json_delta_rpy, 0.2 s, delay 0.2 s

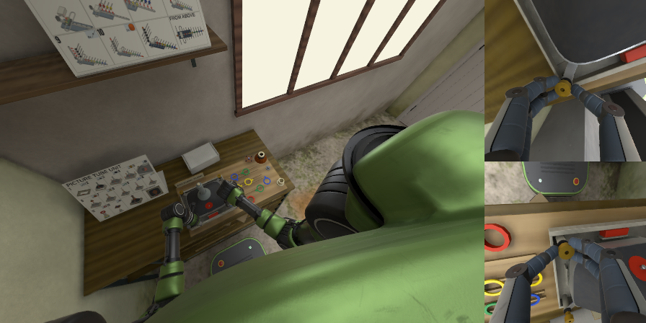R 379 -104 883, -1 23 -97, -7 97 23, 14, tips 0 -17 146, 12 14 146, -12 15 146. L 372 145 883, 12 19 -97, -52 -82 -23, 15, tips 0 16 145, 12 -18 147, -12 -15 147. Base. Camera 94 -30 1820, 47 -23 -85, -43 -90 0

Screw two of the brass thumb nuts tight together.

{"right": {"position": {"x": -0.7, "y": 0.5, "z": -0.1}, "rotation": {"roll": 0.1, "pitch": 0.0, "yaw": -21.5}, "grip": 0.00}, "left": {"position": {"x": 0.0, "y": 1.0, "z": -0.1}, "rotation": {"roll": -0.1, "pitch": 0.0, "yaw": -21.5}, "grip": 0.00}}
